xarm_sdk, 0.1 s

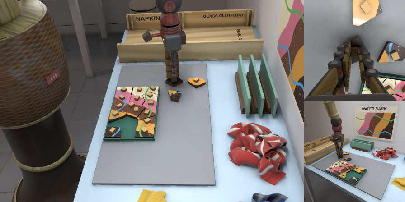R 525 253 46, 0 0 -100, 57 -82 0, 13. Camera 970 -654 768, -40 66 -64, 89 45 -9
arm.set_servo_cartesian([525.2, 253.3, 46.2, 179.9, 0.0, 34.5])
arm.set_gripper_position(81)

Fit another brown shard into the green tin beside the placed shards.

arm.set_servo_cartesian([525.2, 246.2, 66.3, 179.8, 0.0, 33.5])
arm.set_gripper_position(69)
